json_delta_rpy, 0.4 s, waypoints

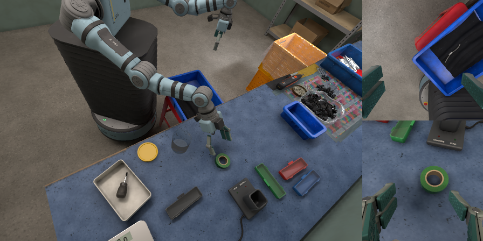R 663 -399 56, 56 -32 -76, -50 -87 0, 88. L 552 212 103, 0 0 -100, 0 -100 0, 120. Camera 494 -743 704, -2 53 -85, 96 23 13

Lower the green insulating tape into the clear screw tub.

{"right": {"position": {"x": 25.5, "y": -42.5, "z": 39.4}, "rotation": {"roll": -6.0, "pitch": -9.4, "yaw": -6.2}}}
